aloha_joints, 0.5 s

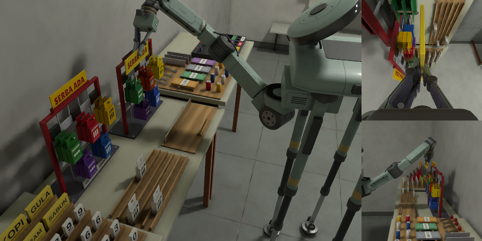R joints 36 121 -65 42 -43 104 -49, 792 56 1191, 9 70 -71, -99 12 0, 3. Torso joints 526. Base. Camera 359 1181 1729, 18 -79 -59, -97 -23 0
[0.624, 2.104, -1.142, 0.724, -0.742, 1.810, -0.858, 0.02, 0.526, 0.000, 0.000, 0.000]

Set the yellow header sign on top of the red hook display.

[0.625, 2.104, -1.141, 0.725, -0.741, 1.810, -0.858, 0.00, 0.526, 0.033, -0.078, -0.003]
